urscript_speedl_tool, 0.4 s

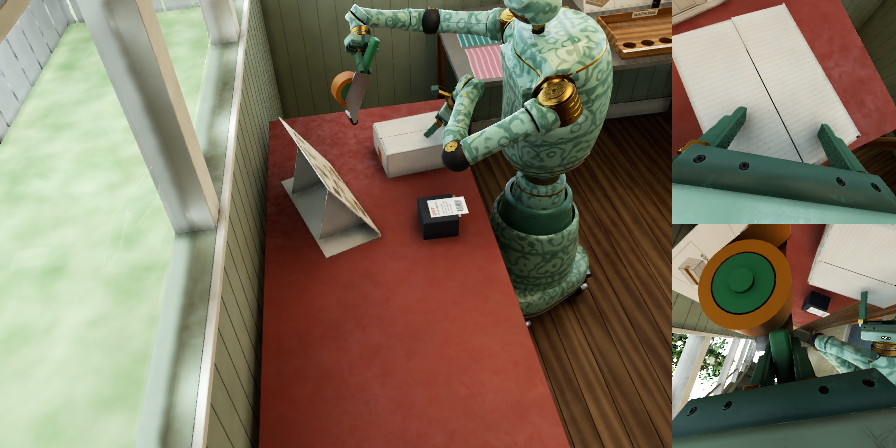R -15 1031 1784, 4 47 -88, 83 48 30, 22. L 208 1233 1720, -52 81 27, 47 0 88, 100. Base. Camera 1353, -8 70 71, 99 11 0

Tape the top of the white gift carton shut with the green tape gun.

speedl(in_tool([0.000, 0.000, 0.000, 0.00, 0.00, 0.00]), a=5) # right
rq_move(228) # right
speedl(in_tool([0.030, 0.032, 0.021, 0.04, 0.01, -0.05]), a=5) # left
rq_move(23) # left
set_base([-0.009, 0.066, -0.061])
